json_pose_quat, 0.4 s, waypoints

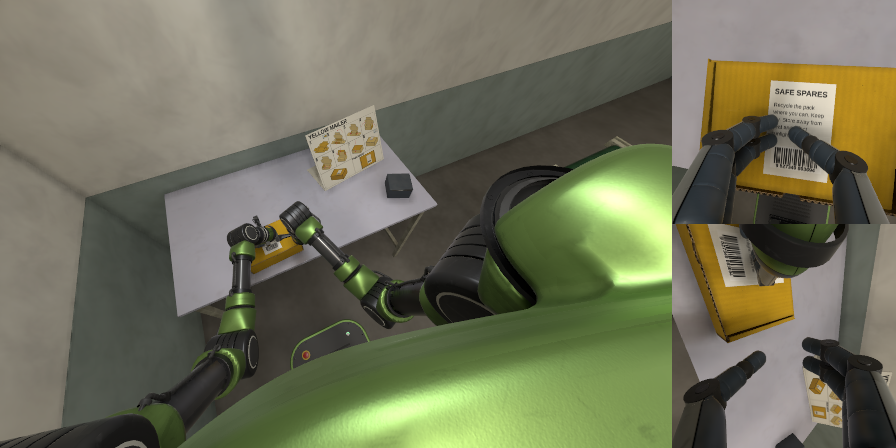R 556 -62 190, 67 2 -74, 74 2 67, 39, tips 0 -29 145, 12 28 147, -12 28 147. L 599 76 97, 34 15 -93, 7 -99 -14, 11, tips 0 13 144, 12 -15 147, -12 -14 146. Base. Camera 93 -28 972, 45 -21 -87, -42 -91 0
{"right": {"position": [0.556, -0.062, 0.190], "rotation": [0.250, 0.652, 0.668, 0.257], "gripper": 0.039, "thumb": [0.000, -0.029, 0.145], "index": [0.012, 0.028, 0.147], "middle": [-0.012, 0.028, 0.147]}, "left": {"position": [0.599, 0.076, 0.097], "rotation": [0.073, -0.981, -0.022, -0.176], "gripper": 0.011, "thumb": [0.000, 0.013, 0.144], "index": [0.012, -0.015, 0.147], "middle": [-0.012, -0.014, 0.146]}, "base": [0.000, 0.000, 0.000]}

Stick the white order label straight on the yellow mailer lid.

{"right": {"position": [0.557, -0.062, 0.190], "gripper": 0.040}, "left": {"position": [0.563, 0.074, 0.089], "rotation": [0.074, -0.982, -0.021, -0.172], "gripper": 0.017, "thumb": [0.000, 0.019, 0.147], "index": [0.012, -0.015, 0.146], "middle": [-0.012, -0.016, 0.147]}}
